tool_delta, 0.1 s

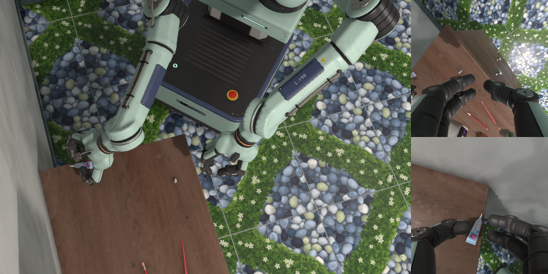R -217 1654 534, -51 86 -3, -40 -20 90, 27, tips 0 -26 159, 15 24 160, -15 24 160. L 177 1571 502, -30 94 -17, 92 24 -30, 14, tips 0 19 177, 15 -18 178, -15 -18 178. Camera 1697, 9 93 35, 100 -9 0

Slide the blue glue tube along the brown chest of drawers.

R492495515500502501499t500500500i500500500m500500500 L500500500500500500499t500500500i500500500m500500500
